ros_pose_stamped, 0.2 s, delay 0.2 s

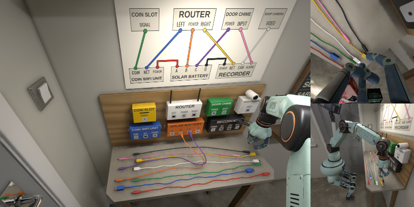R 485 -365 838, 1 -4 -100, 24 -97 4, 28, tips 0 28 103, 17 10 146, -16 9 146. Base. Head -8 34. Camera 69 198 1428, 82 -11 -56, -13 -99 0
pose: {position: {x: 0.4852, y: -0.3646, z: 0.8381}, orientation: {x: 0.993, y: 0.119, z: 0.002, w: 0.020}}
gripper: {position: 0.0284}
thumb: {thumb_x: 0.0000, thumb_y: 0.0283, thumb_z: 0.1026}
index: {index_x: 0.0167, index_y: 0.0098, index_z: 0.1464}
middle: {middle_x: -0.0164, middle_y: 0.0094, middle_z: 0.1463}
base: {forward: 0.0000, left: 0.0000, turn_left: 0.000}
head: {pan: -0.132, tilt: 0.595}

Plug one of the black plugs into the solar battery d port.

pose: {position: {x: 0.4956, y: -0.3642, z: 0.8427}, orientation: {x: 0.997, y: 0.077, z: 0.004, w: 0.024}}
gripper: {position: 0.0288}
thumb: {thumb_x: 0.0000, thumb_y: 0.0282, thumb_z: 0.1021}
index: {index_x: 0.0168, index_y: 0.0100, index_z: 0.1464}
middle: {middle_x: -0.0166, middle_y: 0.0095, middle_z: 0.1463}
head: {pan: -0.131, tilt: 0.597}
